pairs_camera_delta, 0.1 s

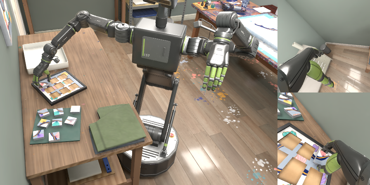R -613 -64 1623, 1 77 64, -72 45 -53, 48, tips 16 15 124, 24 78 125, 6 78 125, -10 43 56, -22 42 51. L 270 -59 983, -6 76 65, 30 -61 74, 96, tips 15 12 123, 21 -106 124, 4 -106 125, -13 -107 122, -28 -104 102. Base. Camera 1871, 6 -76 -65

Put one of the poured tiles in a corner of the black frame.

R: position x=-3 y=+1 z=+2 rotation rx=+0.3 ry=+0.3 rz=-0.2 grip=-15 thumb thumb_x=+1 thumb_y=+9 thumb_z=-1 index index_x=+0 index_y=-5 index_z=+0 middle middle_x=+0 middle_y=-4 middle_z=-1 ring ring_x=+0 ring_y=+0 ring_z=+0 little little_x=+0 little_y=+0 little_z=+0 | L: position x=+1 y=+0 z=+0 | base forward=+0 left=+0 turn_left=+0.0
